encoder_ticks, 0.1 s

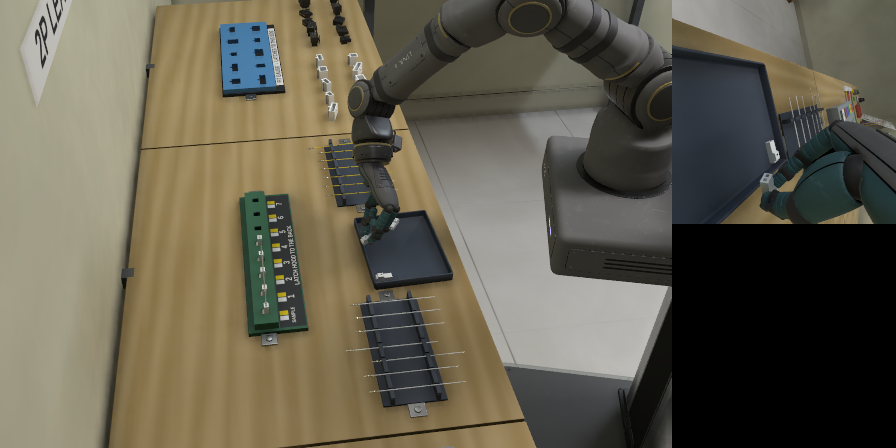R joints -22 48 -27 100 -110 -71 0, 461 125 847, 31 25 -92, -61 79 1, 0, tips 13 31 104, 14 50 106, 5 37 58. Torso joints 567. Base. Camera 364 1084 1647, 12 -77 -63, -99 -16 0
1793,2590,1737,3184,793,1236,2046,0,13,31,104,14,50,106,5,37,58,567,0,0,2048

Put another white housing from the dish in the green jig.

1765,2620,1696,3116,786,1249,2345,0,13,36,103,14,44,104,5,37,59,567,0,0,2048
